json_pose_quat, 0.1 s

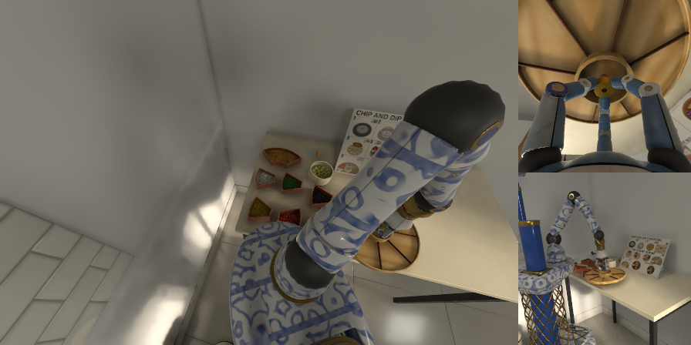R 123 -364 88, 6 -3 -100, 71 -70 7, 24, tips 0 -20 146, 17 10 146, -18 10 145. Base. Camera 9 131 775, 55 -16 -82, -27 -96 0
{"arm": {"position": [0.123, -0.364, 0.088], "rotation": [0.027, 0.922, 0.386, 0.020], "gripper": 0.024, "thumb": [0.000, -0.020, 0.146], "index": [0.017, 0.010, 0.146], "middle": [-0.018, 0.010, 0.145]}, "base": [0.000, 0.000, 0.000]}

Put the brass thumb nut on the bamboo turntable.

{"arm": {"rotation": [0.027, 0.922, 0.386, 0.019], "gripper": 0.010, "thumb": [0.000, -0.006, 0.139], "index": [-0.002, 0.000, 0.136], "middle": [0.001, -0.001, 0.135]}}
